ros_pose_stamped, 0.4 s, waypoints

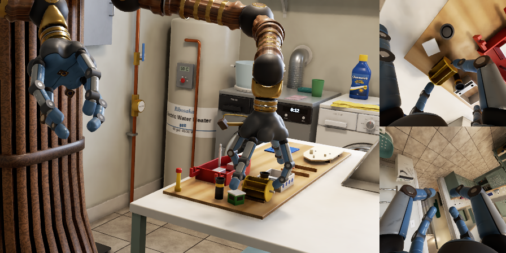R 565 -543 278, 63 -39 -67, 74 3 68, 56, tips 0 -38 179, 38 0 179, 0 38 179, -38 0 179. L 718 -12 65, 0 0 -100, -100 1 0, 77, tips 0 48 178, 146 0 158, 0 -48 179, -146 0 157. Base. Camera 1259 -1305 498, -49 84 -22, 86 52 6
right_pose: {position: {x: 0.5655, y: -0.5432, z: 0.2779}, orientation: {x: 0.686, y: 0.603, z: 0.117, w: 0.390}}
right_gripper: {position: 0.0565}
right_thumb: {thumb_x: 0.0000, thumb_y: -0.0383, thumb_z: 0.1792}
right_index: {index_x: 0.0378, index_y: -0.0001, index_z: 0.1788}
right_middle: {middle_x: 0.0003, middle_y: 0.0378, middle_z: 0.1786}
right_ring: {ring_x: -0.0377, ring_y: -0.0002, ring_z: 0.1791}
left_pose: {position: {x: 0.7182, y: -0.0118, z: 0.0652}, orientation: {x: 0.703, y: -0.711, z: 0.001, w: 0.001}}
left_gripper: {position: 0.0771}
left_thumb: {thumb_x: 0.0000, thumb_y: 0.0484, thumb_z: 0.1784}
left_index: {index_x: 0.1461, index_y: 0.0000, index_z: 0.1575}
left_middle: {middle_x: 0.0000, middle_y: -0.0483, middle_z: 0.1787}
left_ring: {ring_x: -0.1456, ring_y: 0.0000, ring_z: 0.1574}
base: {forward: 0.0000, left: 0.0000, turn_left: 0.000}

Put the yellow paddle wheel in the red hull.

right_pose: {position: {x: 0.5656, y: -0.5432, z: 0.2778}, orientation: {x: 0.686, y: 0.603, z: 0.117, w: 0.390}}
right_gripper: {position: 0.0563}
right_thumb: {thumb_x: 0.0000, thumb_y: -0.0382, thumb_z: 0.1792}
right_index: {index_x: 0.0378, index_y: 0.0000, index_z: 0.1787}
right_middle: {middle_x: 0.0003, middle_y: 0.0379, middle_z: 0.1786}
right_ring: {ring_x: -0.0375, ring_y: -0.0002, ring_z: 0.1791}
left_pose: {position: {x: 0.7185, y: -0.0122, z: 0.0653}, orientation: {x: 0.700, y: -0.714, z: 0.000, w: 0.001}}
left_gripper: {position: 0.0671}
left_thumb: {thumb_x: 0.0000, thumb_y: 0.0430, thumb_z: 0.1784}
left_index: {index_x: 0.1460, index_y: 0.0000, index_z: 0.1576}
left_middle: {middle_x: 0.0000, middle_y: -0.0417, middle_z: 0.1787}
left_ring: {ring_x: -0.1457, ring_y: 0.0000, ring_z: 0.1573}
base: {forward: 0.0000, left: -0.0001, turn_left: 0.000}
